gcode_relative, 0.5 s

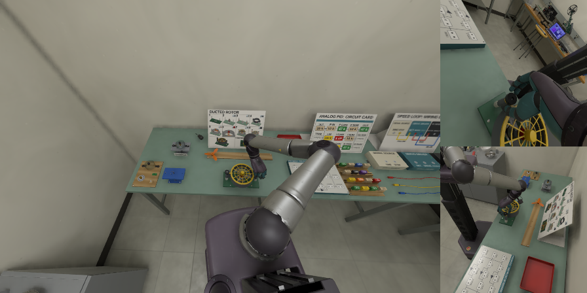R 405 -170 117, 1 -1 -100, -94 -34 0, 35, tips 15 22 124, 24 72 125, 6 72 125, -10 40 66, -22 39 59. Base. Head -10 52. Camera 17 139 942, 61 -11 -79, -17 -99 0

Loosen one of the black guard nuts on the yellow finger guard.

G91 G1 X0.1 Y-0.9 Z-0.1 A0.4 B-0.2 C-61.5 S34.9
